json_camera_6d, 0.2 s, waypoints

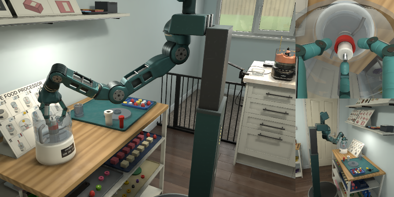R -433 98 1171, -3 93 36, 87 20 -44, 53, tips 0 -35 152, 30 17 152, -30 18 152. Base. Camera 699, 2 -94 -35
{"arm": {"position": [-0.433, 0.098, 1.171], "rotation": [0.485, -0.305, 0.819, 0.874, 0.197, -0.444], "gripper": 0.053, "thumb": [0.000, -0.035, 0.152], "index": [0.030, 0.017, 0.152], "middle": [-0.030, 0.018, 0.152]}, "base": [0.000, 0.000, 0.000]}

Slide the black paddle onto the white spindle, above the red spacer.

{"arm": {"position": [-0.432, 0.047, 1.152], "rotation": [0.485, -0.307, 0.819, 0.874, 0.197, -0.444], "gripper": 0.054, "thumb": [0.000, -0.035, 0.153], "index": [0.030, 0.017, 0.152], "middle": [-0.031, 0.017, 0.152]}, "base": [0.000, 0.000, 0.000]}
